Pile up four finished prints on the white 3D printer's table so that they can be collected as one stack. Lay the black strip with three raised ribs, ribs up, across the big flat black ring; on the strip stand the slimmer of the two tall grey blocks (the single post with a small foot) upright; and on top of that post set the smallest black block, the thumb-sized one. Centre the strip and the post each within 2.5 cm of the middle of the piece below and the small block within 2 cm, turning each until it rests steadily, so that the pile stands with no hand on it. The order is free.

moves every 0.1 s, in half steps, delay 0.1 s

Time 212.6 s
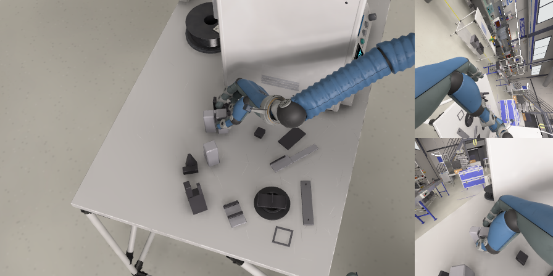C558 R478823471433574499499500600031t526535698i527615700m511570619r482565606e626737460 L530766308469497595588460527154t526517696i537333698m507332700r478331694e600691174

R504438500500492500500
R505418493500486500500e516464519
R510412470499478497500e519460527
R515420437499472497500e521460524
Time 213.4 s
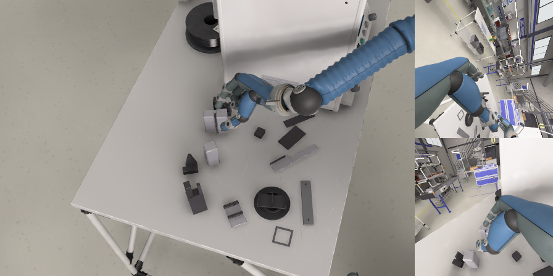C558 R481805453436575484475499597034t526533698i527616700m511570619r482565606e633725468 L530766308469497595588460527154t526517696i537333698m507332700r478331694e600691174

R513540441498480499500
R512524460498486499500
R510512480498492499500
hold
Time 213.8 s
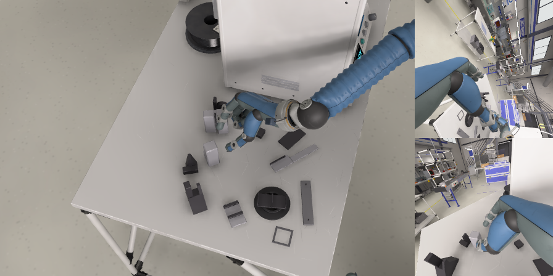C558 R483812442439576478465499594034t526533698i527616700m511570619r482565606e633727469 L529766308469497595588460527154t526517696i537333698m507332700r478331694e600691174

hold
hold
hold
R493504501
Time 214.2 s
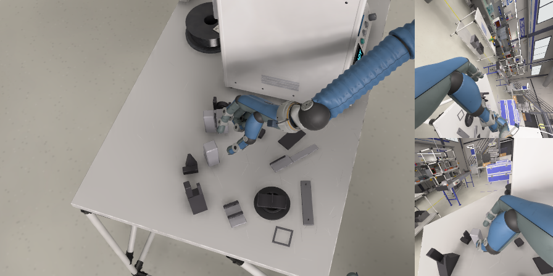C558 R483812441439576477464500593034t526533698i527616700m511570619r482565606e633728469 L530766308469497595588460527154t526517696i537333698m507332700r478331694e600691174

R482514501
R463528500
R453536498
R455540499
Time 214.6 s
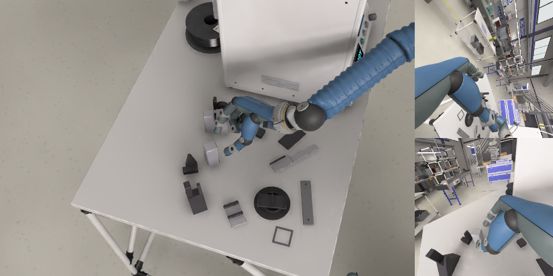C558 R478816441440576476463500593034t526533698i527616700m511570619r482565606e628731463 L530766308469497595587460527154t526517696i537333698m507332700r478331694e600691174

R465536496
R480532496
R489524495
R497514497
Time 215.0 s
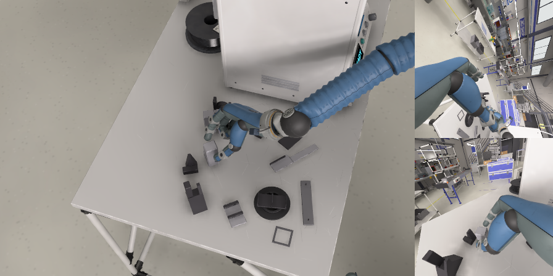C558 R471823440440576476463500593034t526533698i527616700m511570619r482565606e624735458 L529766308469497595587460527154t526517696i537333698m507332700r478331694e600691174

R501506498
hold
hold
hold
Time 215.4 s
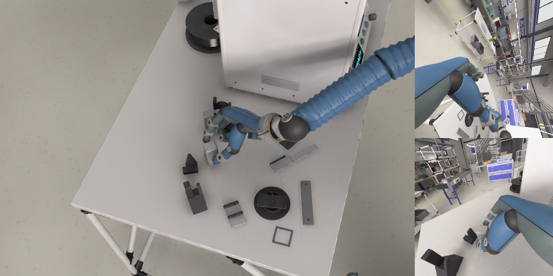C558 R471825440439576476464500593034t526533698i527616700m511570619r482565606e623736457 L530766308469497595588460527154t526517696i537333698m507332700r478331694e600691174

Rt500504500i500495500
Rt501505500
Ri501494500
Rt500504500i501494500
Rt500503500i501494500
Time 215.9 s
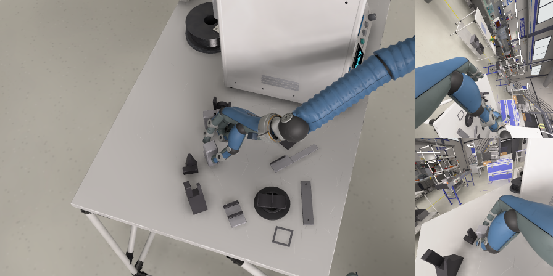C558 R471825440439576477464500593027t527538698i527611700m511570619r482565606e623736457 L530766308469497595588460527154t526517696i537333698m507332700r478331694e600691174

Rt500503500i500495500
Rt500503500i500495500
Rt500503500i500495500
Rt500503500i501494500
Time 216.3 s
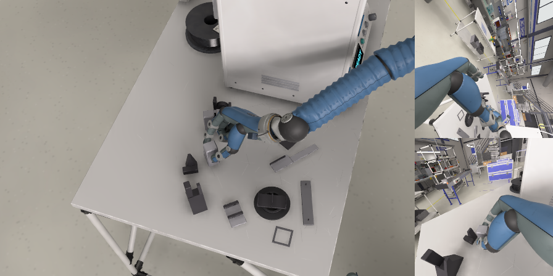C558 R471825440439576476464500593020t527541698i528605700m511570619r482565606e623736457 L530766308469497595588460527154t526517696i537333698m507332700r478331694e600691174

Rt500503500i501494500
Rt500499500i500499500
Rt500504499i500495498m500500499r500500499
Rt500509498i501491497m500500495r500500495
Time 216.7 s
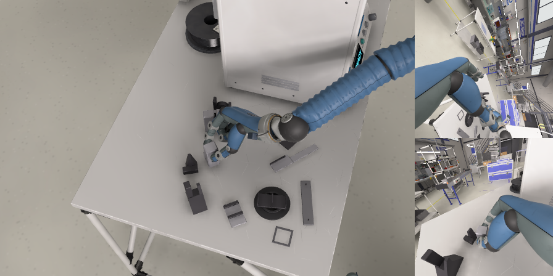C558 R471825440439576476464500593017t527542698i529602701m511570619r482565606e623736457 L530766308469497595588460527154t526517696i537333698m507332700r478331694e600691174

Rt501513497i502488496m500499495
Ri502489497m500499495r500500495
Rm500500495r500500495
Rt501512498m500500495
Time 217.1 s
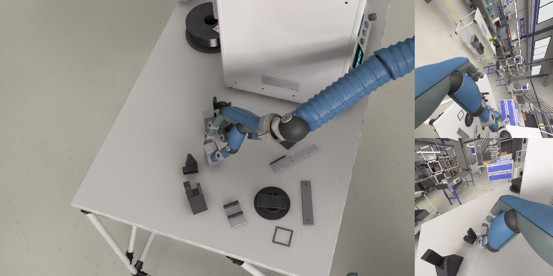C558 R471825440439576476464500593015t527543697i529600699m511569614r482565601e623736457 L530766308469497595588460527154t526517696i537333698m507332700r478331694e600691174

Rm500500495r500501496
Rm500500495r500501496
hold
R504494502m500500495r500501496
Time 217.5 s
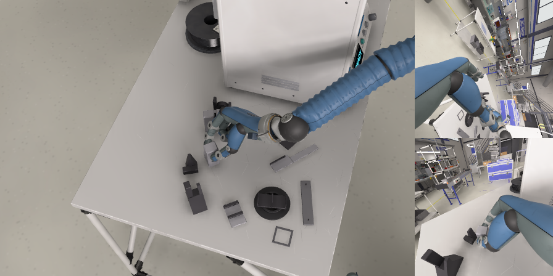C558 R471825440439576476464500593015t527544698i529600699m511570608r482566596e623736457 L530766308469497595588460527154t526517696i537333698m507332700r478331694e600691174

R504484502
R504470500500498500500m500501496r500502497e496500494
R514452493500492500500
R527442481500482500500t502512497m500502498r500502498
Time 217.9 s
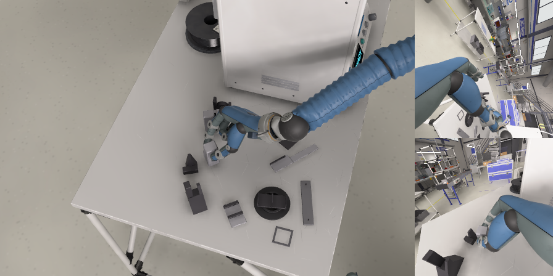C558 R470822440439576476463500593015t526544698i529600700m511570602r482567591e624734458 L530766308469497595588460527154t526517696i537333698m507332700r478331694e600691174

R553450459500474500500
R577464438498468499500
R591478425498464499500e547484554
R593480419498464499500e547488549
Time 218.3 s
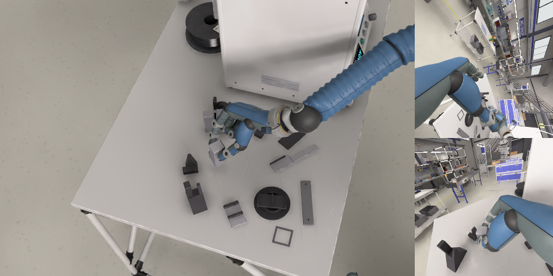C558 R478814433443576469452499587016t527544697i529600700m511572601r482569590e630729466 L530766308470497595588460527154t526517696i537333698m507332700r478331694e600691174

R591484418498462499500e547488545
R590482416496462498500e540480536
R591484418497462497500e538480533
R591484418497462497500e533478526
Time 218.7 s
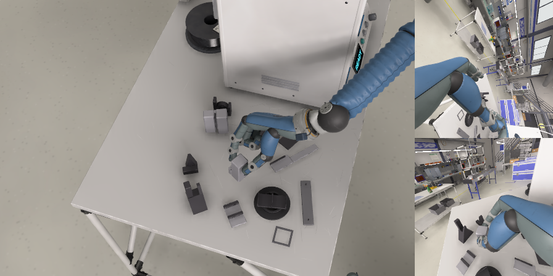C558 R497810415451575456432498573016t527544697i529600700m511572601r482569590e642725478 L530766308470497595588460527154t526517696i537333698m507332700r478331694e600692174

R581490427497464497500e528486522
R567500441497470497500
R546518462497476497500
R525524482499484497500
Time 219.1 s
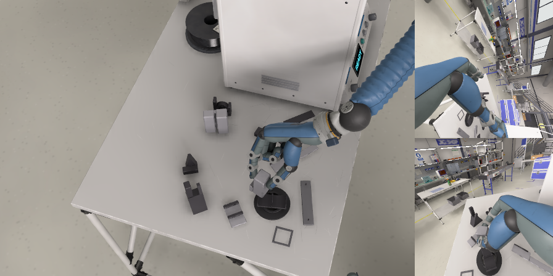C558 R510809403460576448420499560016t527544697i529600700m511572601r482569590e647723481 L530766308469497595588460527154t526517696i537333698m507332700r478331694e600691174

R510522496499490497500
hold
hold
hold
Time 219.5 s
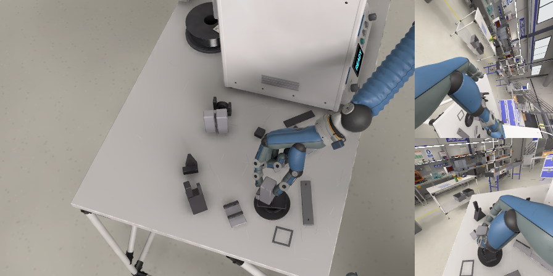C558 R512813400465576445416500554016t527544697i529600700m511572601r482569590e648724482 L529766308469497595588460527154t526517696i537333698m507332700r478331694e599691175

hold
R506504502500504500500
R503512503499506497500
R504518506499508497500
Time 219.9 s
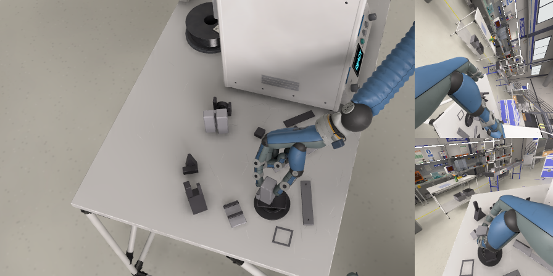C558 R513813401465576446416500555016t527544697i529600700m511572601r482569590e647724482 L530766308469497595588460527154t526517696i537333698m507332700r478331694e599691174

R502518505499508497500
R505518504
R504514502
R503508503
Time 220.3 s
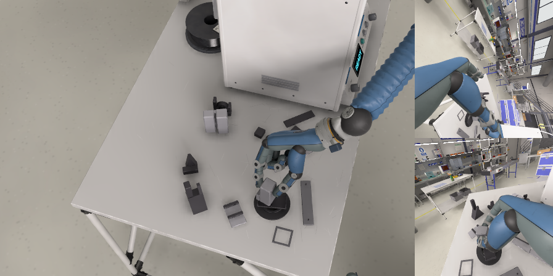C558 R512817401464576447419502558016t527544697i529600700m511572601r482569590e647726481 L530766308469497595588460527154t526517696i537333698m507332700r478331694e599691175

hold
hold
hold
Rt501506499i500495499
R504494502t500501500i500499500
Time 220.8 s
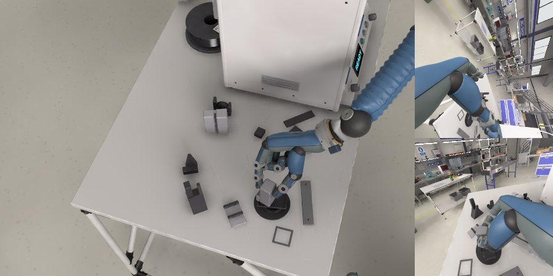C558 R512818401464576447419502558016t527544697i529600700m511572601r482569590e646727481 L530766308469497595588460527154t526517696i537333698m507332700r478331694e599691174

Rt500498500i500501500
Rt500497500i500502500
Rt500496500i500503500
Rt500492500i498511500m500500503r500498504
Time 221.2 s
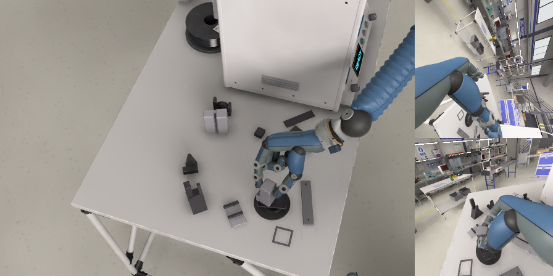C558 R512818401464576447419502558020t526541698i529603700m511572601r482569590e646727481 L530766308469497595588460527154t526517696i537333698m507332700r478331694e599691174

Rt500492500i498512500m500495507r500497509
Rt500495500m500501511r500497512
Rm500500510r500498510
Rm500501510r500499507
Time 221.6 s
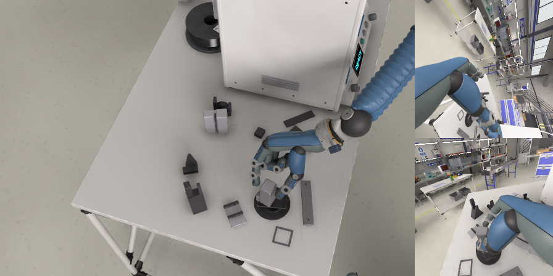C558 R512818401464576447419502558033t526534698i527615700m511570610r482565600e646727481 L530766308469497595588460527154t526517696i537333698m507332700r478331694e599691174

Ri500501500m500500503r500499504
R504494500m499500504r500500503
R504484500m499500503
R504470502500502500500
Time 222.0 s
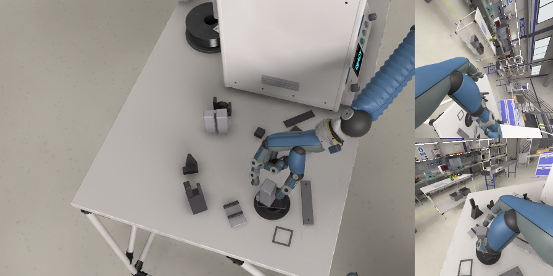C558 R512818401464576447419502558034t526533698i527616700m511570616r482564606e646727481 L530766308469497595588460527154t526517696i537333698m507332700r478331694e599691175

R504456502500510500500m500500502
R506448500500520500500e490482492
R507440499500530500500e484486487
R509438504501536498500e476480479
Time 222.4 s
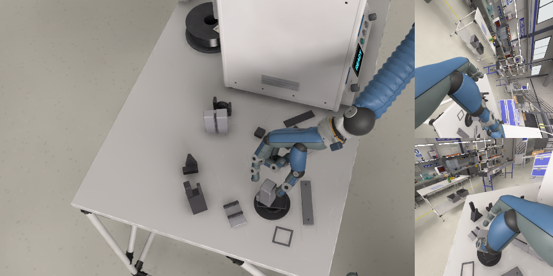C558 R513810402459576450424501565034t526533698i527617700m511570619r482565606e646723481 L530766308469497595588460527154t526517696i537333698m507332700r478331694e600691174

R510444519501540498500e474480479
R510460539501540498500
R511474552501540498500
R512486561501540498500
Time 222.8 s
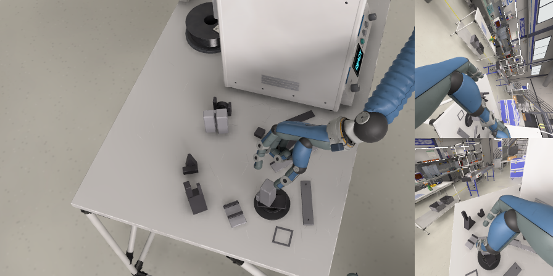C558 R513801405449576460440501580034t526533698i527617700m511570619r482565606e644720479 L530766307469496595588460527154t526517696i537333698m507332700r478331694e599691175

R513498564501542498500
R514506562501542498500
R512520557503542499500e465520470
R511530552503542497500e460528466
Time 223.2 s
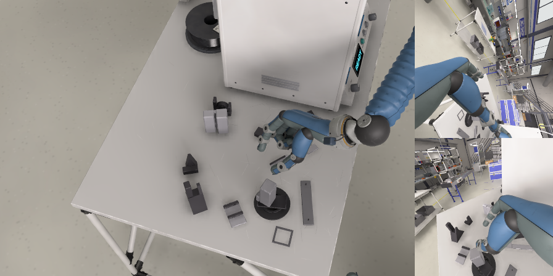C558 R515800417441576475463502593034t526533698i527617700m511570619r482565606e642719477 L530766308469497595588460527154t526517696i537333698m507332700r478331694e599691175

R510540549503544497500
R508540549503544499500
R508544549503544499500
R508542549503542499500
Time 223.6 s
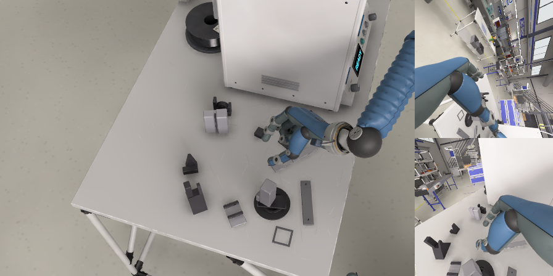C558 R516807429437577494492501600034t526533698i527617700m511570619r482565606e634725470 L530766308469497595587460527154t526517696i537333698m507332700r478331694e599691175

R508542549501542498500
R508540549503544499500
R508542549503544499500
R508542549503544499500e459548447
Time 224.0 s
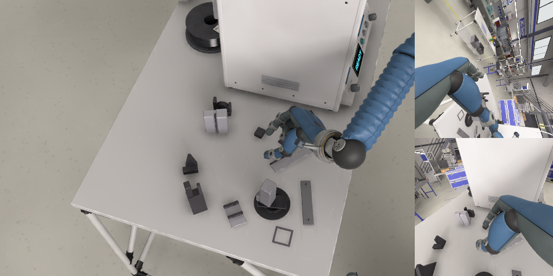C558 R517815439438578511519501598034t526534698i527617700m511570619r482565606e628731463 L530766308469497595587460527154t526517696i537333698m507332700r478331694e599691175

R506540548503542499500e465554449
R507540546501542498500e465550447
R506536543502538501500
R506530537502532501500
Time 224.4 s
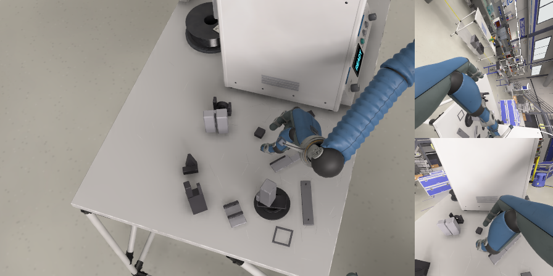C558 R518823448444578528545500589034t526534698i527617700m511570619r482565606e622739455 L530766308469497595587460527154t526517696i537333698m507332700r478331694e600691175

R507520526502522501500
R505512519500516500500
hold
hold
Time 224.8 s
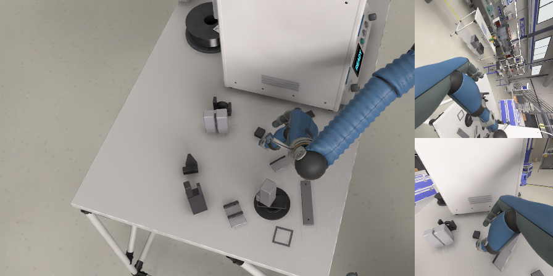C558 R518827453449578536557499582034t526534698i527617700m511570619r482565606e620742451 L530766308469497595587460527154t526517696i537333698m507332700r478331694e600691175

hold
R497504512t500501500i500498499
R491514522502498501500t500504500i500495499m500500499r500500499
R485528537t500501500i500499500m500500501r500499500
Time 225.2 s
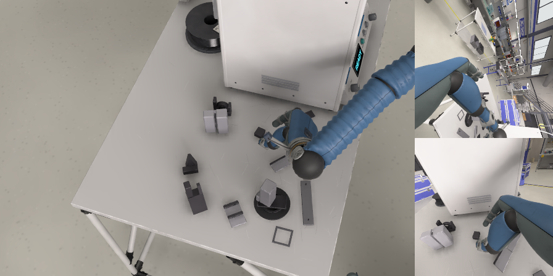C558 R517829455449578537558499582032t527535698i527615699m511570619r482565606e620742451 L530766307469497595588460527154t526517696i537333698m507332700r478331694e600691175

R481534542500496500500t500503500i500497500m500500499r500500499
R482532538t500499500i500501500m500500501r500500501
R486528529
R491524516
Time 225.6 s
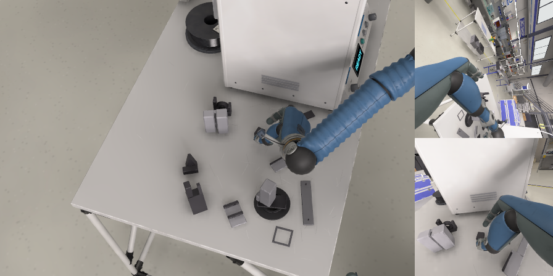C558 R513835462449578536557499582030t527536698i527615699m511569619r482565607e620745450 L530766308469497595587460527154t526517696i537333698m507332700r478331694e600691175

R494522510i499500500
R494522509
R494520509
hold
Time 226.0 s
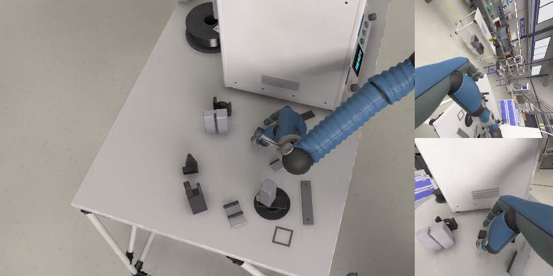C558 R512840464449578536557499582031t527535698i527615699m511570619r482565607e619748448 L530766307469497595587460527154t526517696i537333698m507332700r478331694e600691174

R501504503
hold
hold
Rt499504500i500496500
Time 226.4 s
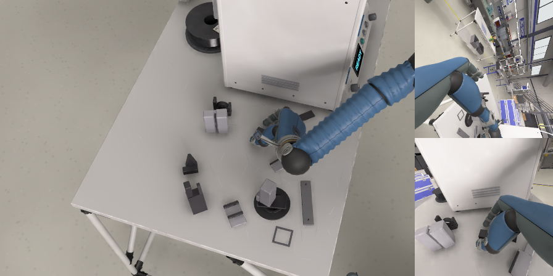C558 R511840464449578536556499583031t527535698i527615699m511570619r482565607e619749448 L530766308469497595588460527154t526517696i537333698m507332700r478331694e600691175

hold
hold
R504498502t499504500i500496500
Ri500496500
Rt499504500
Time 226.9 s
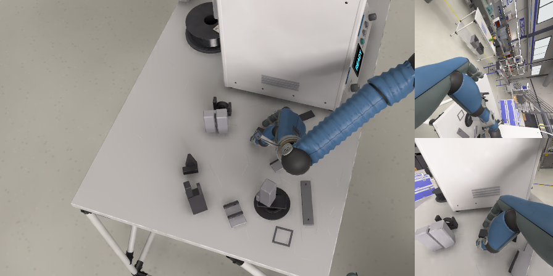C558 R511840464449578536556499583025t528539698i527611700m511569619r482565607e619749448 L530766307469497595588460527154t526517696i537333698m507332700r478331694e600691175

Rt499504500i501496500
Rt499504500i501496500
Rt499504500i501496500
Rt499504500i500496500
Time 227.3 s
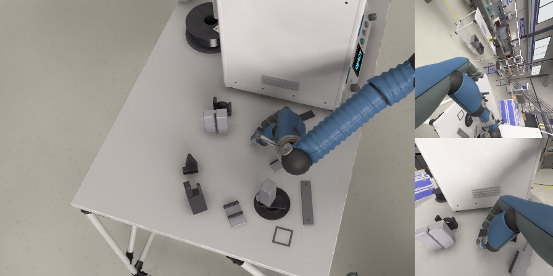C558 R511840464449578536556499583020t528542698i528607700m511569619r482565607e619749448 L530766308469497595588460527154t526517696i537333698m507332700r478331694e600691175

Rt499504500i500496500
Rt499505500i500496500
Rt498505500i500496500
Rt498500500i499500500
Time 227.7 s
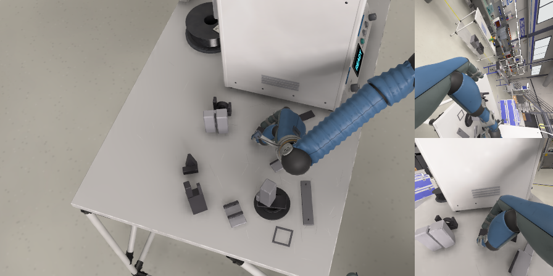C558 R511840464449578536556499583013t528547699i529602700m511569619r482565607e619749448 L530766308469497595588460527154t526517696i537333698m507332700r478331694e600691175

Rt499504499i500497499m500500499r500500498
Rt499508498i501493498m500500495r500500495
Rt500511497i502490497m500499495
Rm500499495r500500495
Rt499511497i501490498m500500495r500500495
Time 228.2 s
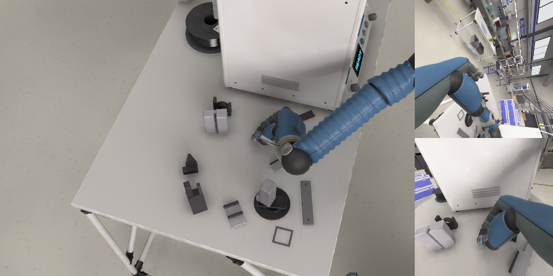C558 R511840464449578536556499583011t528548698i529601699m511569615r482565602e619749448 L530766308469497595588460527154t526517696i537333698m507332700r478331694e600691175

Rm500500495
Rm500500495r500501496
Rm500500495r500501496
hold
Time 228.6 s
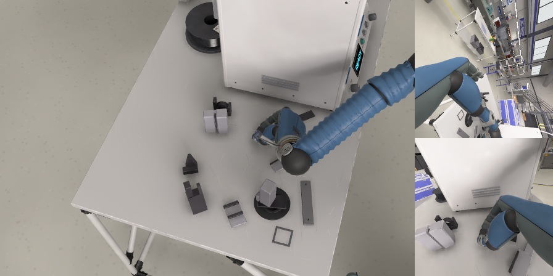C558 R511840464449578536556499583011t528548698i528601700m511569610r482565598e619749448 L530766308469497595588460527154t526517696i537333698m507332700r478331694e600691175

Rm500500495r500501496
R504492502
R504480502m500501496r500501497
R503460497500496500500t500508498i501491498m500502498r500502498
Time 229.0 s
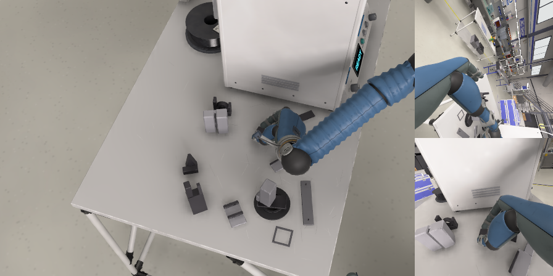C558 R511840464449578536556499583011t527549698i528601700m511569603r482567592e619748448 L530766308469497595588460527154t526517696i537333698m507332700r478331694e600691175

R505438489500492500500t501507499i501492498m500502498r500502498
R506424468500488500500t501508498m500502499e503466514
R506420442500484500500t502510498i502490497e501466509
R506422416500480500500
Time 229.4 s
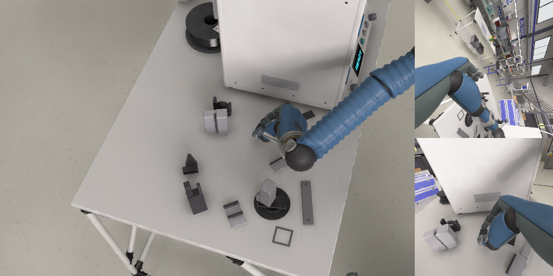C558 R512831461447578534553499585012t527548698i528601700m511572601r482569590e621743452 L530766308470497595588460527154t526517696i537333698m507332700r478331694e600691174

R505424407500480500500
R505424403500480500500
R506422405500480500500
R506422405498478499500
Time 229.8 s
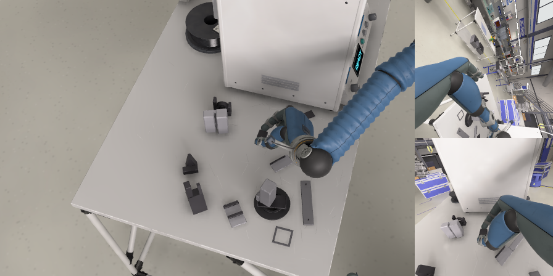C558 R512816443442577526540499592012t527548698i529601700m511572601r482569590e620733453 L530766307469497595588460527154t526517696i537333698m507332700r478331694e600691174

R506422405498478499500e488464482
R507426403499478497500e486468477
R507432399500478500500e483470472
R506446395500478500500e478476463
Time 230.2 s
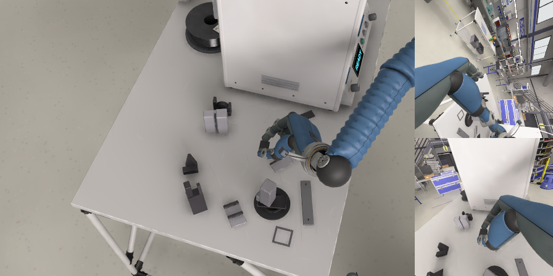C558 R513802425440578518527499596012t527548698i529601700m511572601r482569590e619725451 L530766308470497595588460527154t526517696i537333698m507332700r478331694e600691175

R505462387500478500500e476486458
R505484396498480499500
R504510415498482499500
R505528446498486499500
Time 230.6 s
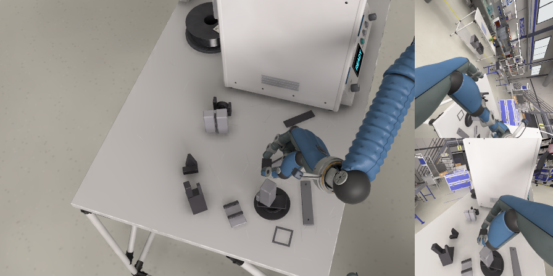C558 R513797405438578510514499599012t527548698i529601700m511572601r482569590e615723445 L530766307469497595588460527154t526517696i537333698m507332700r478331694e599691175

R504534474500488500500
R506526496t502509498i501492498
Rt502510498i501491498
R503500503497498501500t502509498
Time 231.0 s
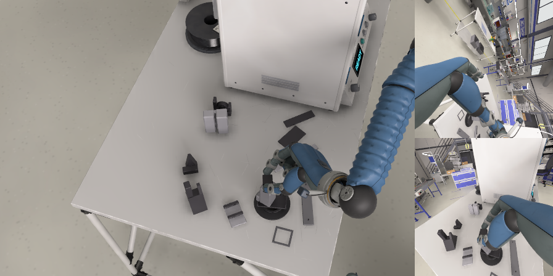C558 R513802399438578507508498600012t527548698i529601700m511572601r482569590e615725443 L530766308469497595588460527154t526517696i537333698m507332700r478331694e599691175

Rt502511498
Rt501507498i500493498
Rt501504499i500496499
R504502502t500504499m500499502r500500502
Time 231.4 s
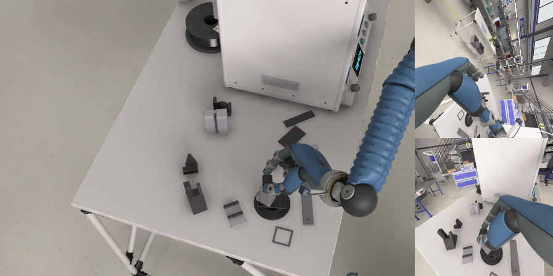C558 R513803399437578505507499600012t528548698i528601700m511572601r482569590e615725444 L530766307469497595588460527154t526517696i537333698m507332700r478331694e599691175

R504510502m500499503r500499502
R504518502m500499503r500499502
R504520500
R504520500
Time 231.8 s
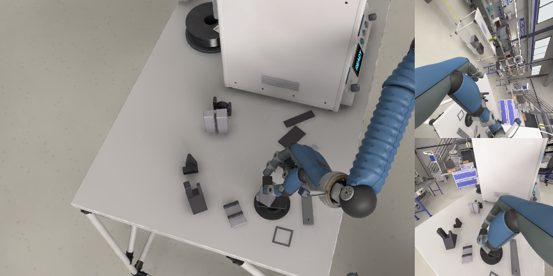C558 R513805399438578505507499600013t528548698i528602700m511571604r482568592e615726444 L530766308469497595588460527154t526517696i537333698m507332700r478331694e599691175

R504518500
R504512502
hold
hold
